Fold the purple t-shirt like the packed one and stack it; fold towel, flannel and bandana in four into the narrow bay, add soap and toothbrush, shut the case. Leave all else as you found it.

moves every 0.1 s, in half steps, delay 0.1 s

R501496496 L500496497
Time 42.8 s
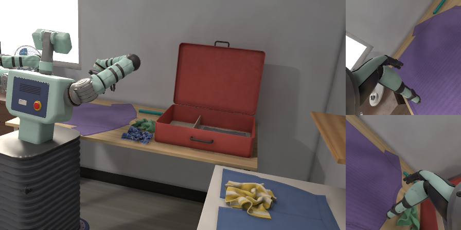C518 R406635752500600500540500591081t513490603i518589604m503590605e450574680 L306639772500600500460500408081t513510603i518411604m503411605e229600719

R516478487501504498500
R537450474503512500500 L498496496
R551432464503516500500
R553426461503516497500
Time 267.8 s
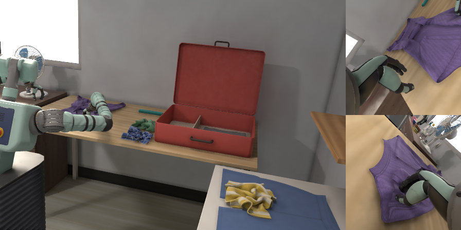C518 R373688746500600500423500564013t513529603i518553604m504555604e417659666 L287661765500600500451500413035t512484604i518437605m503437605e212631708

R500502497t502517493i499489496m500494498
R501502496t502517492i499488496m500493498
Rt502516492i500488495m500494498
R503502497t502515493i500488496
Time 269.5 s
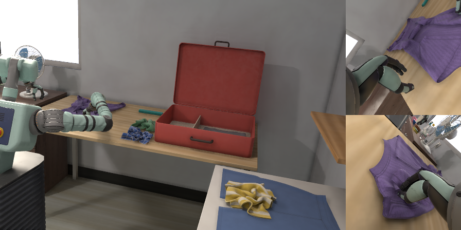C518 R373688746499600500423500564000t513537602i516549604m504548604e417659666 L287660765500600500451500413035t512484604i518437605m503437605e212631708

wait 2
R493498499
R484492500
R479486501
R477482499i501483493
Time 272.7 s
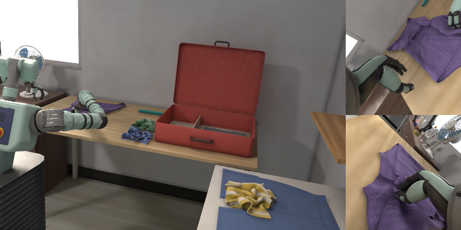C518 R354687749500600500423500564008t513529605i518550605m503550605e408658674 L287661765500600500451500413035t512484604i518437605m503437605e212631708

Rt500499500m500502500
Rt500498500i500505500m500504500
hold
R503496497t500496500i499507501m500507501
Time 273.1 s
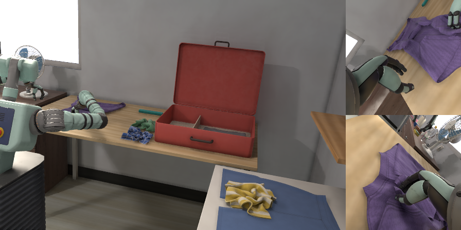C518 R354687749500600500423500564014t513526604i518553605m503553605e408658673 L288661765500600500451500413035t512484604i518437605m503437605e212631708

Ri499506501m500506501
Rt500495500i500508500m500508501
hold
R503496497
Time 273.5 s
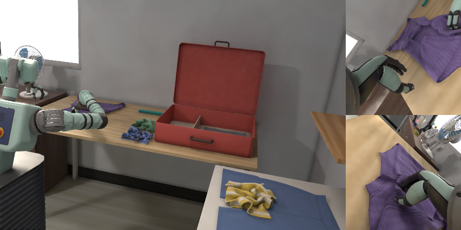C518 R354686748500600500423500564026t513522604i517560605m503560605e409658673 L288661765500600500451500413035t512484604i518437605m503437605e212631708

hold
R500494497t500501500i500503500m500502500
R500484497t501506499i500498500m500498499
R501476496t501512497i500493499m500495498
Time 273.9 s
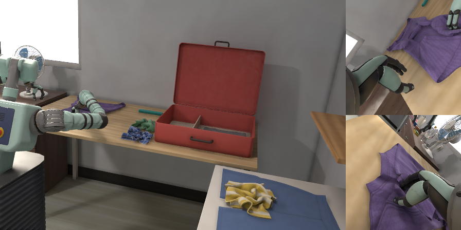C518 R354686748500600500423500564030t513520604i518564605m503563606e409658673 L288661765500600500451500413035t512484604i518437605m503437605e212631708

R504474495t501517495i500488498m500493498
R504474495t499495501i500500501m500500501
R502472494i500502501m500501501
R501476496
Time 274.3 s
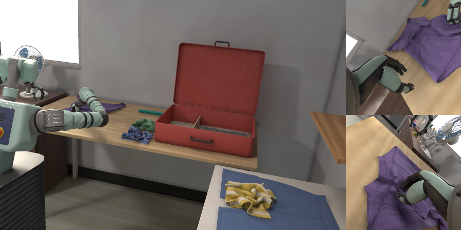C518 R355681748500600500423500564016t513529603i518557605m503558605e410655673 L287661765500600500451500413035t512484604i518437605m503437605e212631708

Rt500494501
R503496497
hold
hold
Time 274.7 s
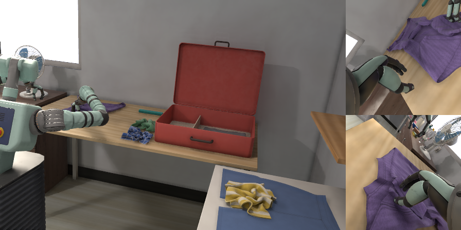C518 R355679748500600500423500564026t512520604i518559605m503559605e410654674 L287661765500600500451500413035t512484604i518437605m503437605e212631708

R500496497
Rt500501500i500499500m500499500 L501498496t500498500i500501500m500502500
R504496493501506498500t500504500i500498500 L516506487500506500500t501496500i500502500m500501500
R506494487501514498500t500502500i500499500 L533518478500514500500t500499500i500501500m500501500
R507494482500516500500t500503499i500499500 L543522473500518500500t500498500m500501500
R505494481500518500500t501509498i500494499m500497500 L545524470500518500500t501490498i500506499m500504499
